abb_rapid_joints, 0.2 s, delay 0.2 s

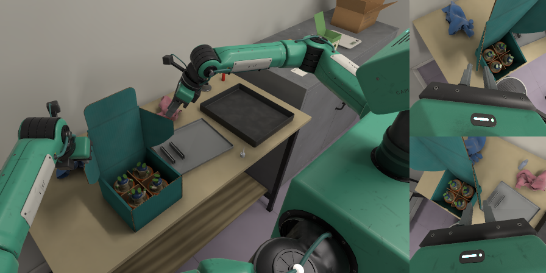R joints 90 26 -85 97 -104 68 32, 657 4 306, 36 34 -87, 66 -75 -2, 25. L joints 99 64 -97 104 -86 61 2, 644 321 305, 39 -31 -87, -60 -80 2, 27. Torso joints 697. Base. Camera 31 467 906, 52 -52 -68, -68 -74 4
T_ROB_R: MoveAbsJ [90.1,26.3,-85.4,97.1,-103.5,68.3,32.2], vmax, fine, tool0;
T_ROB_R: g_MoveTo 25.0;
T_ROB_L: MoveAbsJ [99.0,64.3,-96.7,103.8,-86.4,60.7,2.4], vmax, fine, tool0;
T_ROB_L: g_MoveTo 26.6;
Set_torso [697.4];
Set_base [0.0,0.0,0.0];

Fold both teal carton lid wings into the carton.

T_ROB_R: MoveAbsJ [88.9,25.0,-87.8,94.7,-105.2,65.5,31.2], vmax, fine, tool0;
T_ROB_R: g_MoveTo 24.5;
T_ROB_L: MoveAbsJ [98.7,62.2,-100.7,103.2,-88.8,56.0,4.8], vmax, fine, tool0;
Set_torso [694.8];
